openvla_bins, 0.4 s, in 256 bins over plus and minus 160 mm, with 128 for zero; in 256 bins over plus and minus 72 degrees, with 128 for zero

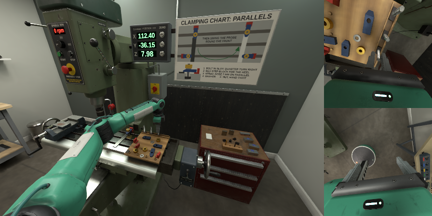R 538 170 42, 0 91 41, 85 22 -48, 110. L -27 157 852, 1 91 41, 14 -41 90, 19. Base. Head 32 24. Camera 554, 0 -91 -41

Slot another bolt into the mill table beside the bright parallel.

128 128 128 128 128 128 255 128 128 128 128 128 128 0 128 128 128 128 128
